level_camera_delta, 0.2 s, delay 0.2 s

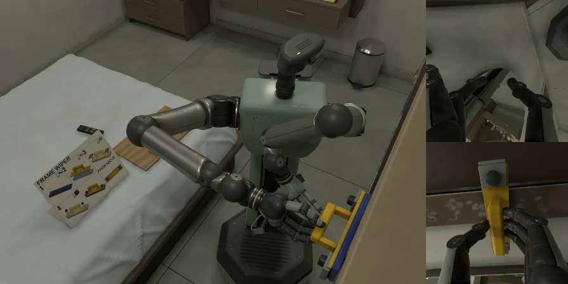R 225 826 505, 84 0 -54, 0 100 0, 20, tips 0 -20 145, 23 18 146, 0 18 146, -23 18 146. L 295 1187 801, 51 80 -32, -28 51 81, 36, tips 0 28 145, 23 -101 131, 0 -26 146, -23 -102 129. Base. Camera 1648, -2 72 70, 100 3 0

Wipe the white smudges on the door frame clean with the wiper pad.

R500601501500500500485t500524489i500488496m500485495r500486495 L500500500500500500501t500500500i500498498m500500500r500500500 B500500500
